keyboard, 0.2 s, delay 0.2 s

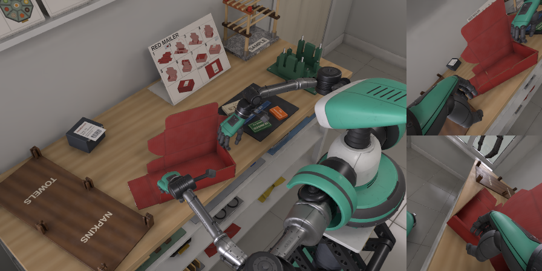R 118 1219 1144, 5 100 5, -83 7 -55, 26, tips 15 26 124, 21 67 125, 4 68 125, -12 67 122, -28 70 109. L -84 1136 839, 4 100 7, 45 5 -89, 35, tips 15 -22 124, 21 -72 125, 4 -72 125, -13 -72 122, -27 -74 109. Base. Camera 1330, 0 71 70, 100 0 0

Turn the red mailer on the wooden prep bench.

R> f1 s3 e1 B 2 -9 1.0
